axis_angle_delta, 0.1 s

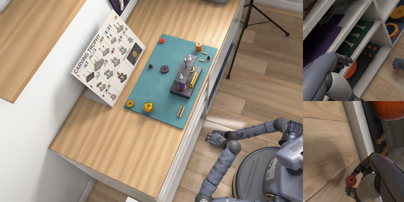R 480 -250 32, 18 -38 -91, 90 43 0, 10, tips 15 29 124, 15 65 125, 7 45 63, -10 42 56, -22 42 51. L 429 -46 502, 0 0 -100, -91 42 0, 96, tips 15 12 123, 21 -106 124, 4 -106 125, -13 -107 122, -28 -104 102. Base. Camera 371 502 2114, 30 -36 -88, -90 -41 -13

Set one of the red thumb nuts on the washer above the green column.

right position: -0.1 -0.1 0.2; rotation: 0.89 0.45 0.00 9.1; gripper: 0.0; thumb: 0.1 1.4 -0.5; index: 0.2 -1.5 -0.5; middle: 0.0 0.0 0.1; ring: 0.0 -0.1 0.1; little: 0.1 0.0 0.0
